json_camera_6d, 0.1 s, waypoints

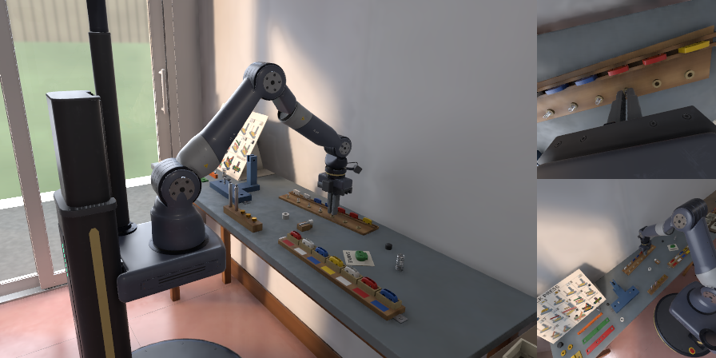R 216 105 1371, -2 95 32, 64 26 -72, 6. Base. Camera 570, 2 -95 -32
{"arm": {"position": [0.216, 0.105, 1.371], "rotation": [0.767, -0.189, 0.613, 0.641, 0.256, -0.723], "gripper": 0.006}, "base": [0.000, 0.000, 0.000]}

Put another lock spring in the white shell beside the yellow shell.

{"arm": {"position": [0.216, 0.090, 1.359], "rotation": [0.764, -0.194, 0.616, 0.645, 0.253, -0.721], "gripper": 0.007}, "base": [0.000, 0.000, 0.000]}
